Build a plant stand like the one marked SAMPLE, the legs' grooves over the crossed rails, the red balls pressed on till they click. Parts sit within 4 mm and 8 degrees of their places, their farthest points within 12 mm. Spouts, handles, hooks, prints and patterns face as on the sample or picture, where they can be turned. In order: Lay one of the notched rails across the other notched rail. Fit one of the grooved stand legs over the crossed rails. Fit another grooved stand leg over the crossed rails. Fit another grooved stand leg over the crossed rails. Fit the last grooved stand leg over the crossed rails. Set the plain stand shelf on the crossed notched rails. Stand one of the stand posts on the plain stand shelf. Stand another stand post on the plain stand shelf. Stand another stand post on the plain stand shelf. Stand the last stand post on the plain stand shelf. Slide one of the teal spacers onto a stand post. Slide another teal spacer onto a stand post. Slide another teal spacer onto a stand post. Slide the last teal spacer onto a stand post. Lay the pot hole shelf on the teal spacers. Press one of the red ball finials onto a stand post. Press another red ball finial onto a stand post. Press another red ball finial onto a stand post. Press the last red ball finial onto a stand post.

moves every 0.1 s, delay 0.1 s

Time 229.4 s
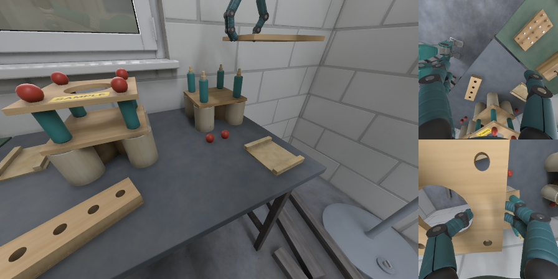C535 R528496381498600499405498470049t500467645i512533646m488533646e584453332 L388502229500600500410500545126t500575646i512426647m488426647e399436155 E457534

R500517500
R501506500
R500503500
hold
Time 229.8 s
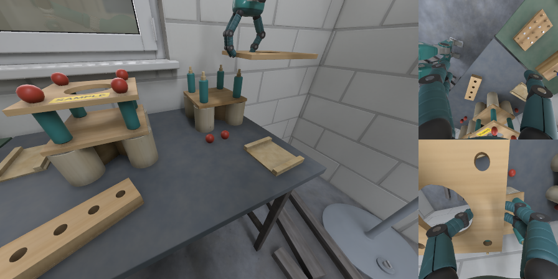C535 R528505381498600500405498470049t500467645i512533646m488533646e585455332 L388502229500600500410500545126t500575646i512426647m488426647e399436156 E457534

hold
B501500501
B507497511
B518493528
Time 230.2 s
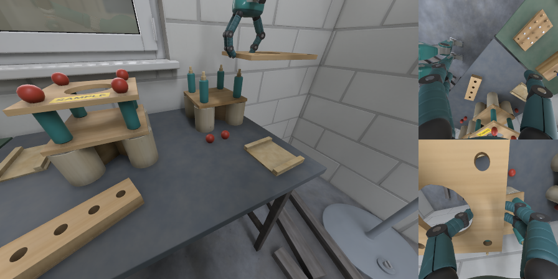C535 R528505382497600500405497470049t500467645i512533646m488533646e585455332 L388502229500600500410500545126t500575646i512426647m488426647e399436156 E457534

B528491543
B530490546
B524492537
B511496518
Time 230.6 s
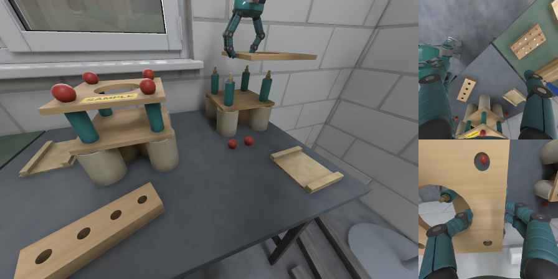C535 R527506381498600499405498470049t500467645i512533646m488533646e588455329 L388502229500600500410500545126t500575646i512426647m488426647e399436155 E457534

R503495495501500499500
hold
hold
hold
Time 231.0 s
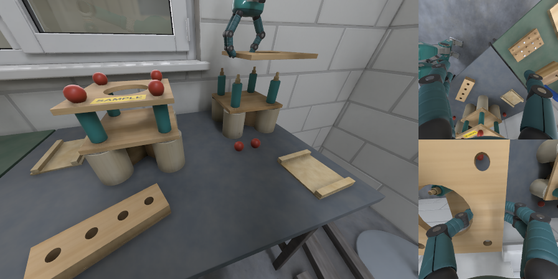C534 R528505381498600500405498470049t500467645i512533646m488533646e584455333 L388502229500600500410499544126t500575646i512426647m488426647e399436156 E457534

hold
hold
hold
R496501504
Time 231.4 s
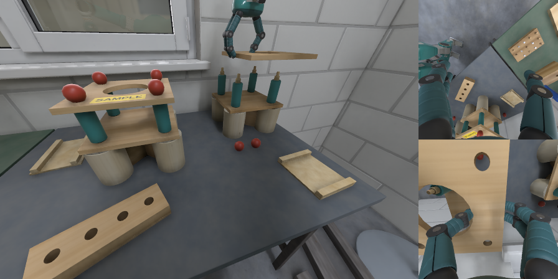C535 R528505381498600500405498470049t500467645i512533646m488533646e585455332 L388502229500600500410500545126t500575646i512426647m488426647e399436156 E457534

R490504510
R484506517
R481506520
R485507516
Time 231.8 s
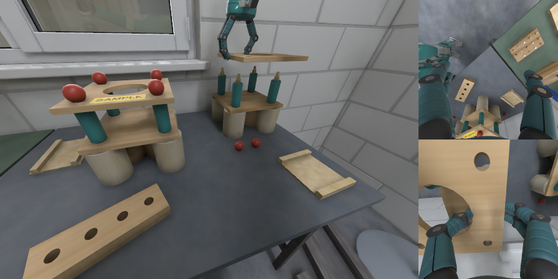C535 R523507387498600500405498470049t500467645i512533646m488533646e579457334 L388502229500600500410500545126t500575646i512426647m488426647e399436156 E457534

R491507510
R496505504
hold
hold
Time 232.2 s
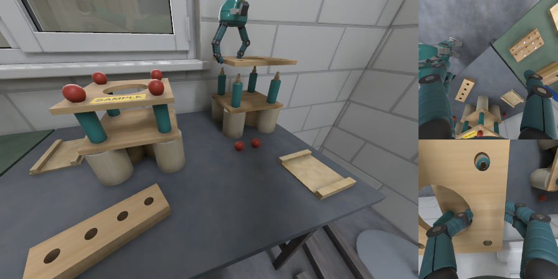C535 R519510390498600500405498470049t500467645i512533646m488533646e571459336 L388502229500600500410500545126t500575646i512426647m488426647e399436155 E457534

hold
hold
R500504500
R500510500
R500514500
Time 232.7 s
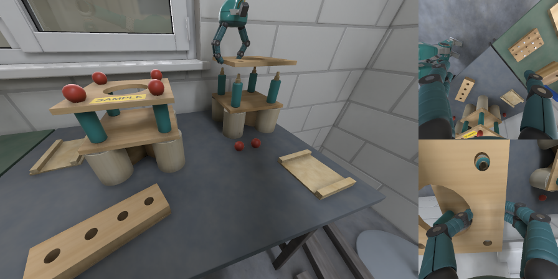C535 R519511390498600500405498470049t500467645i512533646m488533646e571460336 L388502229500600500410500545126t500575646i512426647m488426647e399436156 E457534

R500515500
R500513500
R500511500
R500510499
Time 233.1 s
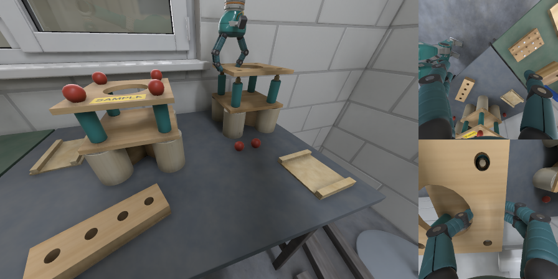C535 R519517390498600500405498470049t500467645i512533646m488533646e572463336 L388502229500600500410500545126t500575646i512426647m488426647e399436156 E457534

R500510499
R500509500
R500507500
R500504500
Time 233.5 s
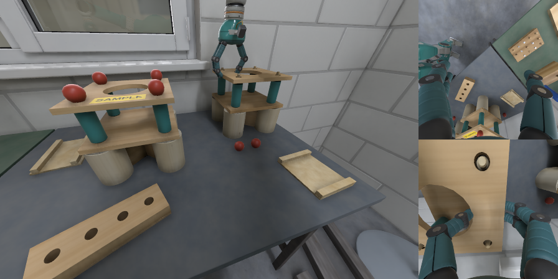C535 R519522390498600500405498470049t500467645i512533646m488533646e572465336 L388502229500600500410500545126t500575646i512426647m488426647e399436156 E457534

hold
hold
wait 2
R500500499500500500500t500521494i500483496m500483496
R501498499t500501500i500499500m500499500
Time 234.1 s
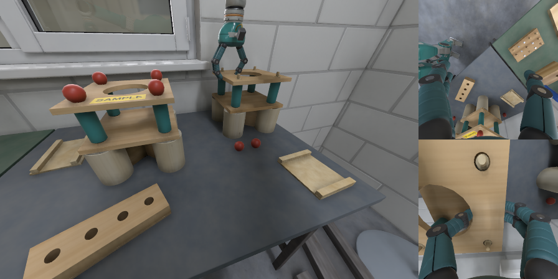C535 R519523390498600500405498470049t500467644i512533646m488533646e572465336 L388502229500600500410500545126t500575646i512426647m488426647e399436156 E457534

Rt500499500i500501500m500501500 L500500500
Rt500498500i500502500m500502500
R500499500t500497500i500503500m500503500
R500498500t500492500i500508500m500508500
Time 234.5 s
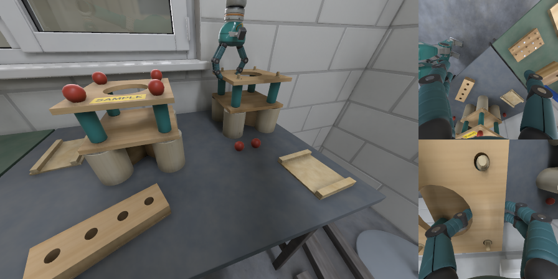C535 R519523390498600500405498470054t500464645i512536646m488535646e572465336 L388502229500600500410500545126t500575646i512426647m488426647e399436156 E457534

R500493500t500491500i500508500m500509500
R500486500m500506500
R500477499
R501472497500499500500t500505500i500495500m500495500
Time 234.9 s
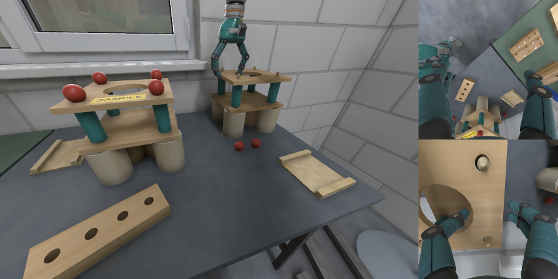C535 R519519390498600500405498470070t500456645i512543646m488543646e572464336 L388502229500600500410500545126t500575646i512426647m488426647e399436156 E457534

R502477488500495500500t500508501i500493501m500493501e511486497
R504487477500490500500t500505500i500497500m500497500
R508496463500485499500t500503500i500497500m500497500
R510500452500481499500t500505500i500495500m500495500
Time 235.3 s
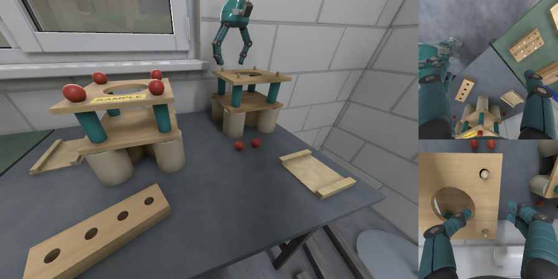C535 R520510385498600500407498463060t500461645i512539647m488539647e577458335 L388502229500600500410500545126t500575646i512426647m488426647e399436156 E457534

R511503445500478500500
R510508443500476500500t500504500i500495500m500495500
R510519446500477499500t500503500i500498500m500498500
R509531452499481499500t500506499i500495499m500495499
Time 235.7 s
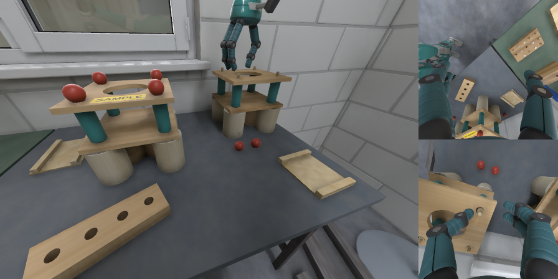C535 R525512363499600501423500436051t500466645i512534647m488534647e593454329 L388502229500600500410500545126t500575646i512426647m488426647e399436156 E457534

R506545467499487500500t500502500i500498500m500498500
R504555480499491500500t500499500i500499500m500499500
R502559491
R500558497e493522506
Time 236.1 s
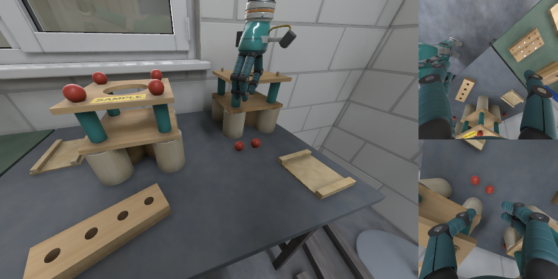C535 R528530347500600500439500421046t500469645i512531647m488531646e599456326 L388502229500600500410500545126t500575646i512426647m488426647e399436156 E457534

R499552500
R500542500
R501531500
R500519501
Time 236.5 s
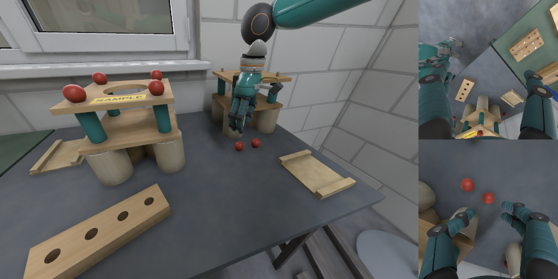C535 R528552346500600500440500420047t500467645i512532647m488532646e596466328 L388502229500600500410500545126t500575646i512426647m488426647e399436156 E457534

R500509501
hold
hold
hold
hold
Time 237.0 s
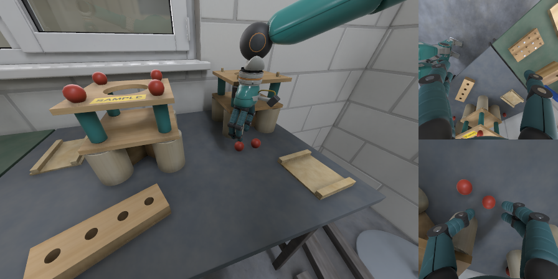C535 R528558346500600500440500420047t500467645i512532647m488532646e595469329 L388502229500600500410500545126t500575646i512426647m488426647e399436156 E457534

R499506500
R499513500
R500522500
R500527500t500504500i500496500m500496500
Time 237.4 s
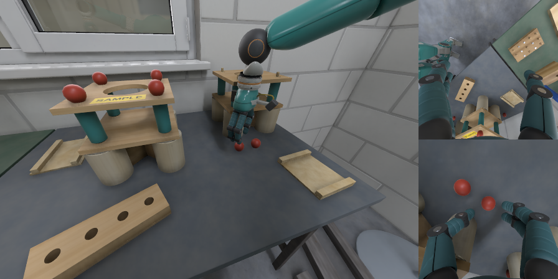C535 R528561347500600500440500420047t500467645i512532647m488532646e594470329 L388502229500600500410500545126t500575646i512426647m488426647e399436156 E457534

R500524499t500511500i500488500m500488500
R500516500t500511500i500488500
R501508500t500511500i500489500m500489500
Rt500503499i500497499m500498499
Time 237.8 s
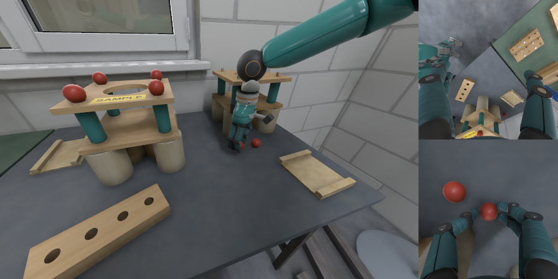C535 R528570346500600500440500420028t500476645i512522647m488522647e592476329 L388502229500600500410500545126t500575646i512426647m488426647e399436156 E457534

Rt500505498i500497498m500496498
Rt500508497i500495498m500494498
R499500500
R499499500
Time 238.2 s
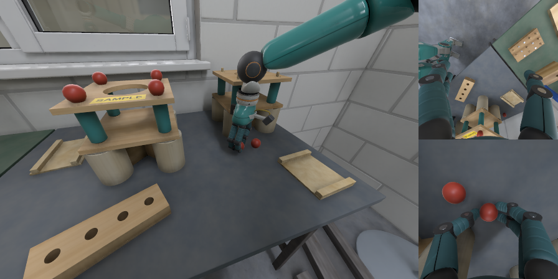C535 R528570346500600500440500420026t500477645i512520646m488521646e592476329 L388502229500600500410500545126t500575646i512426647m488426647e399436156 E457534

R499494500t500508498i500495499
R500488500
R500478501
R501469501
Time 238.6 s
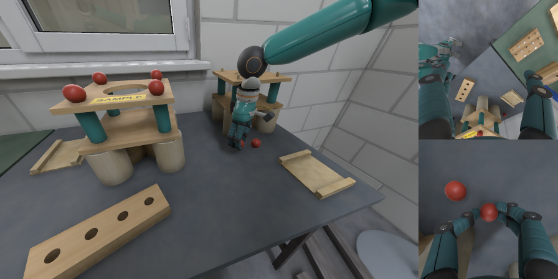C535 R528567346500600500440500420026t500478645i512521646m488521646e593475329 L388502229500600500410500545126t500575646i512426647m488426647e399436156 E457534

R500459500
R500451500
R500447500
R500445501
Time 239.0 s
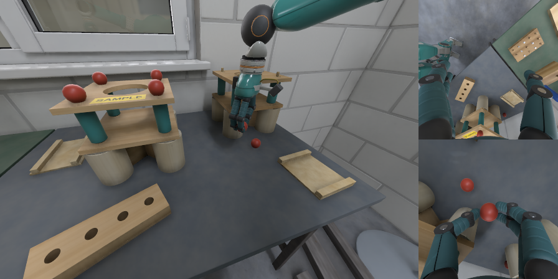C535 R528548347499600500440500420026t500478645i512521646m488521646e596465328 L388502229500600500410500545126t500575646i512426647m488426647e399436156 E457534

R500445504500501500500
R500447509500502500500
R499450518499505500500e497483499
R498455528499508500500
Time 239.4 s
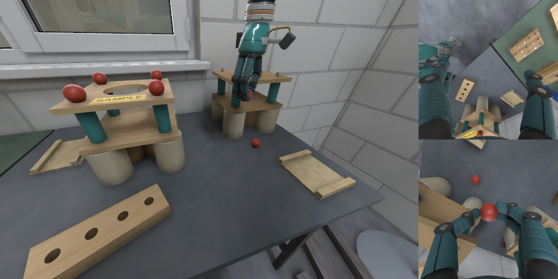C535 R528524350499600501438500422026t500478645i512521646m488521646e599455326 L388502229500600500410500545126t500575646i512426647m488426647e399436156 E457534

R497465536500510500500
R497474540500511499500
R497483537500510499500
R497490530500508500500
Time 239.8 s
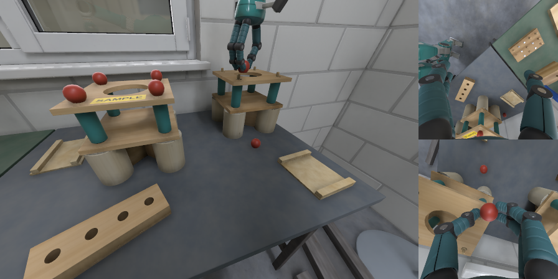C535 R526510365500600500427500432026t500478645i512521646m488521646e594453328 L388502229500600500410500545126t500575646i512426647m488426647e399436156 E457534

R499497520501505500500
R500502511501503500500
R500503505
hold
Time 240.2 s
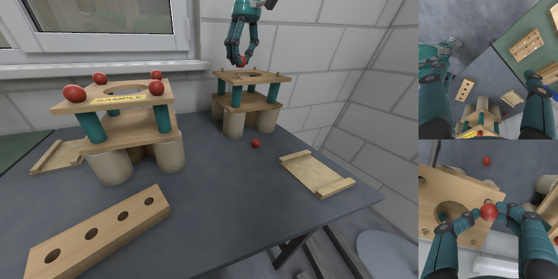C535 R526509373500600500422500437026t500478645i512521646m488521646e589455331 L388502229500600500410500545126t500575646i512426647m488426647e399436156 E457534

hold
hold
R500500500
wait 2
R500504500
R500509500
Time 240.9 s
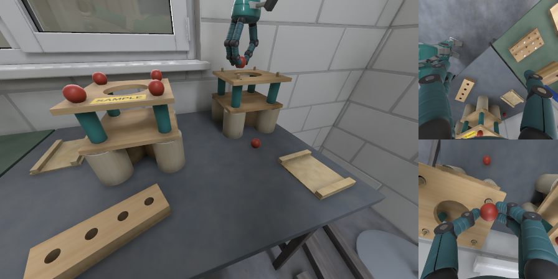C535 R526509373500600500422500437026t500478645i512521646m488521646e588456331 L388502229500600500410500545126t500575646i512426647m488426647e399436156 E457534

R500512500
R500512500
R500511500
R500509500
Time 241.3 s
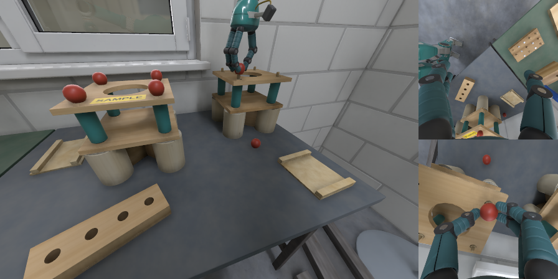C535 R526514373500600500422500437026t500478645i512521646m488521646e589457331 L388502229500600500410500545126t500575646i512426647m488426647e399436156 E457534

R500506500
hold
hold
hold
R500499499t500504499i500497499m500496499
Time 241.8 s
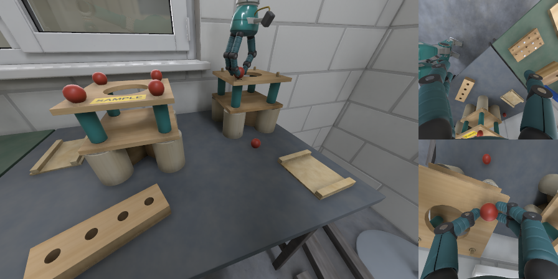C535 R526517373500600500422500437026t500478645i512521646m488521646e589458331 L388502229500600500410500545126t500575646i512426647m488426647e399436156 E457534

Rt500501500i500499500m500499500
Rt500499500i500502500m500502500
Rt500497500i500503500m500503500
Rt500496500i500504500m500504500
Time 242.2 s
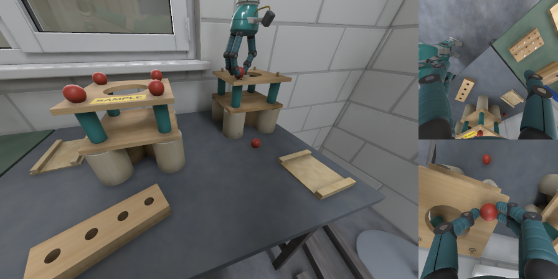C535 R526516373500600500422500437029t500476645i512522647m488523647e589458331 L388502229500600500410500545126t500575646i512426647m488426647e399436156 E457534

R500499500t500493500i500507500m500507500
R500498501
R500497501t500505500i500495500m500495500
R500497501t500511500i500492500m500489500
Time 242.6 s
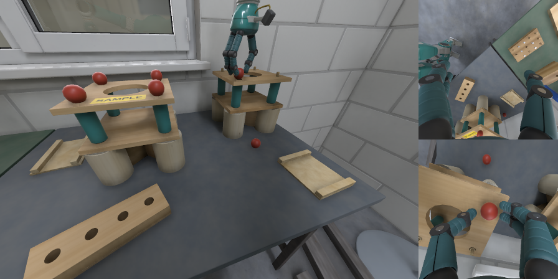C535 R526516373500600500422500437041t500470645i512528647m488529647e589458331 L388502229500600500410500545126t500575646i512426647m488426647e399436156 E457534

Rt500504499i500497499m500497499
Rt500516494i500487496m500487496
Rt500503500i500498500m500498500
R500504500t500514495i500489497m500488497
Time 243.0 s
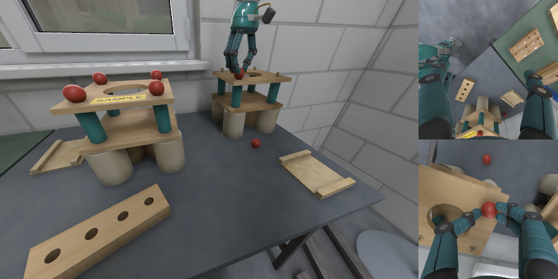C535 R526515373500600500422500437020t500482643i512519645m488519645e589458331 L388502229500600500410500545126t500575646i512426647m488426647e399436156 E457534

R500508500t500509497i500493498m500492498
R500511500t500505499i500495499m500495499
R500512500t500501500i500498500m500497500
R500513500t500502500i500499500m500498500
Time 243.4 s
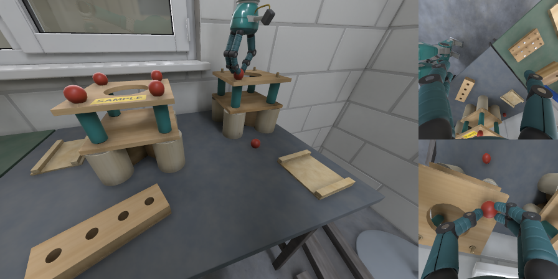C535 R526515373499600501422500437019t500482644i512518645m488518645e589458331 L388503229500600500410500545126t500575646i512426647m488426647e399436156 E457534

R501514500
hold
hold
hold
hold
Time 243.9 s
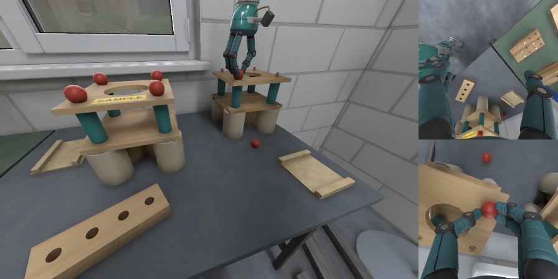C534 R525516374499600501422500437021t500480644i512519646m488518645e589458332 L388503229500600500410500545126t500575646i512426647m488426647e399436156 E457534

Ri500497500
Rt500506499i500496500m500497501
R502511500t500507498i500496499
R502507500t500508498i500495499m500496501
R502503500t500507498i500496499
R502501500t500502500i500499500m500499500
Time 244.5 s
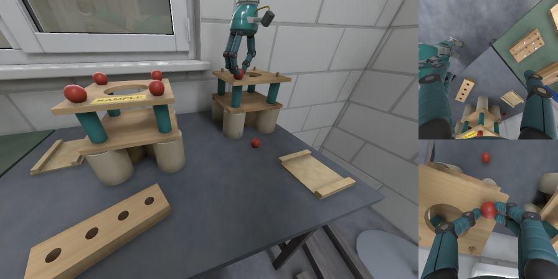C535 R525516373499600501422499437022t500480645i512519646m488518644e589458331 L388503229500600500410500545126t500575646i512426647m488426647e399436156 E457534

R501500500t500499500i500501500m500501500
Rt500498500i500502500m500502500
Rt500496500i500503500m500503500
Rt500495500i500504500m500504500
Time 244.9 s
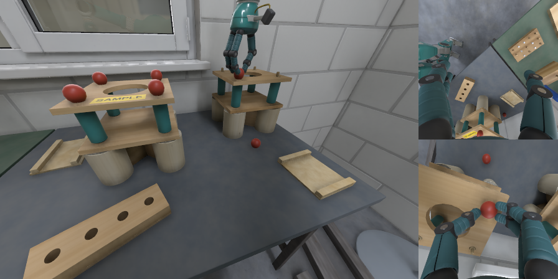C535 R526515373500600500422500437025t500478645i512521646m488519645e589458331 L388502229500600500410500545126t500575646i512426647m488426647e399436156 E457534

R500500500t500490500i500510500m500512501
R500495500i500509500
R500488499500500501500i500507500m500508501
R500484498m500503501
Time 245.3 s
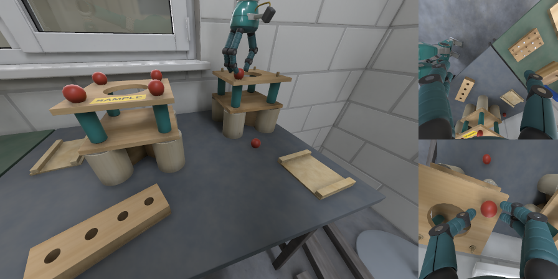C535 R526514373499600500422500437044t500468645i512530646m488530646e589458331 L388502229500600500410500545126t500575646i512426647m488426647e399436155 E457534

R502485496501499501500
R507495490500496500500
R514504482500494500500
R522512474500492499500
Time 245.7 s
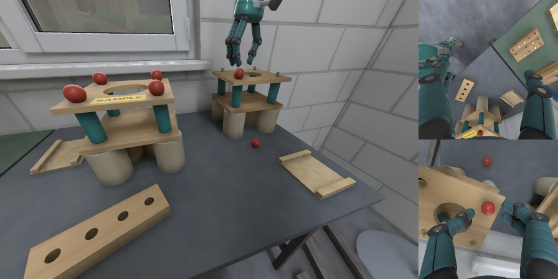C535 R528510370498600501425499434047t500467645i512532646m488532646e591455330 L388502229500600500410500545126t500575646i512426647m488426647e399436156 E457534

R527516468500490499500m500501500
R528524465499489499500
R526533467499489499500
R518545477499492500500
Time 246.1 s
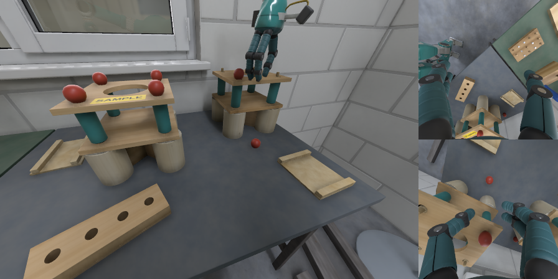C535 R539518356500600501435500424047t500467645i512532646m488532646e604449322 L388502229500600500410500545126t500575646i512426647m488426647e399436156 E457534

R511553488499496500500
R505557495
R501556499e492521512
R500550500500500500500e492522510
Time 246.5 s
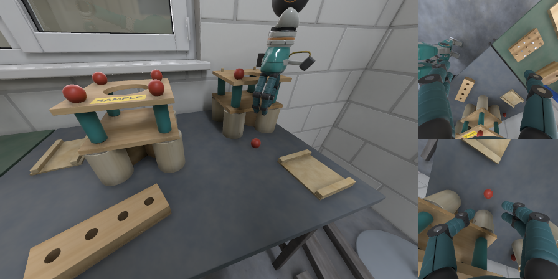C535 R544541351500600500440500420048t500467645i512532646m488532646e606451320 L388502229500600500410500545126t500575646i512426647m488426647e399436156 E457534

R499540500e493521508
R500526501
R501521499
R500509500
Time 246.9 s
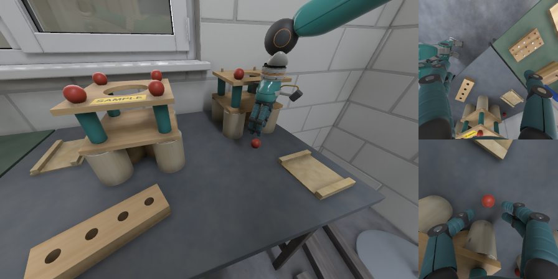C535 R544557351500600500440500420048t500467645i512532646m488532646e603460324 L388502229500600500410500545126t500575646i512426647m488426647e399436156 E457534

hold
hold
hold
hold
R500506500
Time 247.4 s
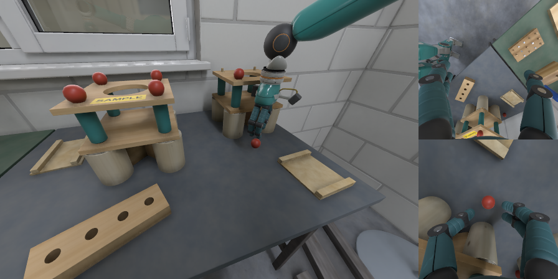C535 R543558351500600500440500420048t500467645i512532646m488532646e603461324 L388502229500600500410500545126t500575646i512426647m488426647e399436156 E457534

R500513500
R500522500
R499526500t500504500i500496500m500496500
R500523501t500512500i500488500m500488500
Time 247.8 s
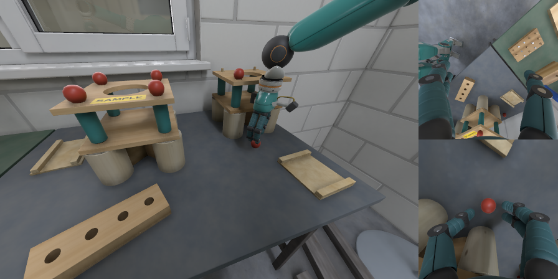C535 R544565351500600500440500420047t500467645i512532646m488532646e602464325 L388502229500600500410500545126t500575646i512426647m488426647e399436156 E457534

R500516500
R500508500t500511500i500489500m500489500
Rt500503499i500497499m500497499
Rt500505498i500496499m500496499
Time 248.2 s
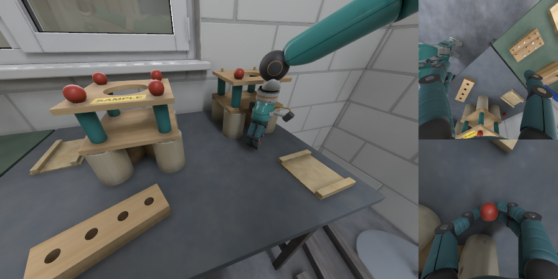C535 R543570351500600500440500420026t500478646i512521647m488522647e600469326 L388502229500600500410500545126t500575646i512426647m488426647e399436156 E457534

R500501500t500508497i500495498m500494498
hold
R500499500i500494498
R500494500m500493498
R500486500
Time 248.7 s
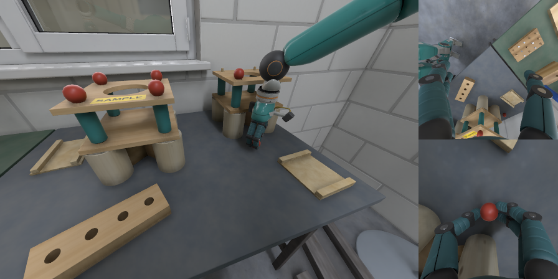C535 R543570351500600500440500420025t500479645i512521646m488521646e600469326 L388502229500600500410500545126t500575646i512426647m488426647e399436156 E457534

R500474500
R500463500
R500453500
R500445500
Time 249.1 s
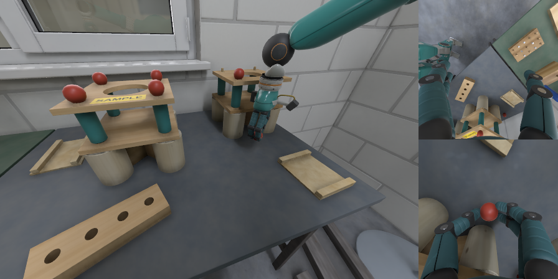C535 R543560351500600500440500420025t500479645i512520646m488521646e603462325 L388502229500600500410500545126t500575646i512426647m488426647e399436156 E457534

R500440501
R501441502
R505442508500504500500
R510445516500508500500
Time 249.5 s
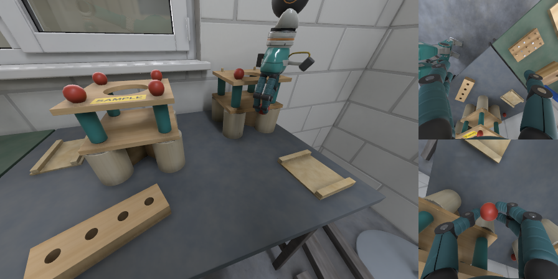C535 R544535352499600500440500420025t500479645i512520646m488521646e607449320 L388502229500600500410500545126t500575646i512426647m488426647e399436156 E457534

R517453529499513500500
R522463539499517500500
R525475545500520500500
R527484546500521499500
